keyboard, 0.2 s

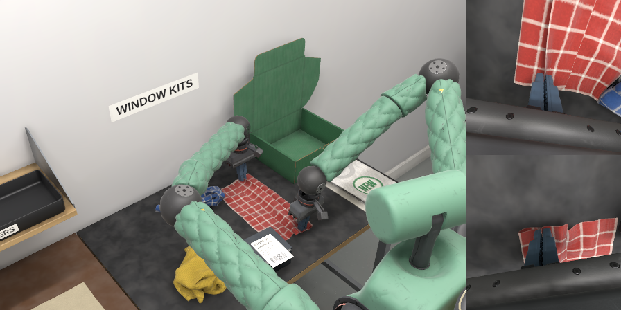R 211 1203 1234, -7 99 7, -77 -1 -63, 2. L 17 1204 1497, 7 99 -9, -77 0 -64, 2. Base. Camera 1223, -1 59 81, 100 2 0

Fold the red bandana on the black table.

R> r14 x2 L> r14 z3
